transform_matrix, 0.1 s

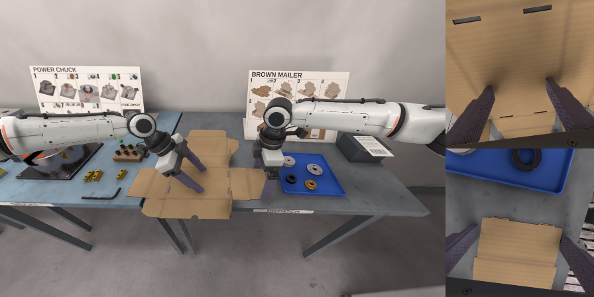R 446 -169 15, -4 0 -100, -99 10 4, 128. L 470 41 19, -5 -50 -86, 99 -10 0, 80. Base. Head -5 43. Camera 151 -7 455, 73 -7 -68, -9 -100 0
right matrix: -0.097 -0.994 -0.045 0.446 -0.995 0.097 0.002 -0.169 0.002 0.045 -0.999 0.015; gripper: 0.128
left matrix: 0.090 0.995 -0.052 0.470 0.860 -0.104 -0.500 0.041 -0.502 0.001 -0.865 0.019; gripper: 0.080
base: 0.000 0.000 0.000
head: -0.092 0.752

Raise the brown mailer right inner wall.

right matrix: -0.097 -0.995 -0.027 0.442 -0.995 0.097 0.001 -0.170 0.002 0.027 -1.000 0.012
left matrix: 0.088 0.995 -0.056 0.468 0.863 -0.104 -0.495 0.041 -0.498 -0.005 -0.867 0.010
